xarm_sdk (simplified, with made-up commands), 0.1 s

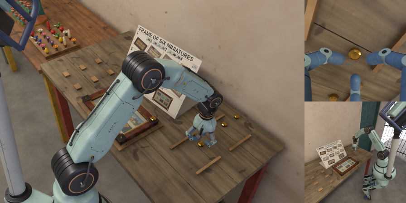R 419 -297 42, 1 1 -100, 48 87 1, 38, tips 0 -27 133, 24 14 133, -23 14 132. Base. Camera -453 -441 1075, 67 29 -69, 41 -91 1
arm.set_servo_cartesian([419.1, -297.0, 41.5, 179.4, 0.3, 151.0])
arm.set_gripper_position(230)
arm.move_thumb(0.0, -27.3, 133.1)
arm.move_index(23.8, 13.9, 132.7)
arm.move_middle(-23.1, 13.5, 132.4)
base.move(0.0, 0.0, 0.0)

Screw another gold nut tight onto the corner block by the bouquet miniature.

arm.set_servo_cartesian([420.2, -297.8, 16.4, 179.4, 0.3, 151.0])
arm.set_gripper_position(229)
arm.move_thumb(0.0, -27.2, 132.3)
arm.move_index(23.8, 14.0, 132.6)
arm.move_middle(-22.7, 14.3, 132.3)
